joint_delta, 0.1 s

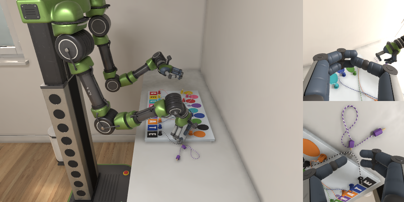R joints 11 8 110 33 -92 134, 535 -245 929, 0 1 -100, -71 -70 -1, 25, tips 0 -21 130, 12 21 131, -12 21 130. L joints 5 0 122 82 -90 43, 550 55 1120, 75 -63 -22, -63 -77 7, 0, tips 0 3 123, 12 -1 128, -12 -3 128. Torso joints 648. Base. Camera 418 -1103 1629, -3 87 -50, 100 2 -3

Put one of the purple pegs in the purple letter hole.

R503526445485525535501t500499500i500500500m500500500 L500500500500500500500t500483484i500516487m500516488 B500500500
